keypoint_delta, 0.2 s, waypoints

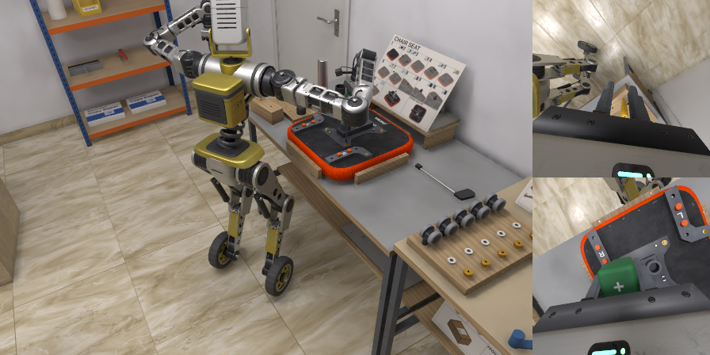R 257 877 1516, -33 94 -9, -26 0 97, 42. L -304 795 1983, 0 100 0, 39 0 92, 26. Base. Camera 1127, -4 62 78, 100 7 0

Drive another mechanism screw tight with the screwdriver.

R500505500497500510502500490 L499500500 B500500500
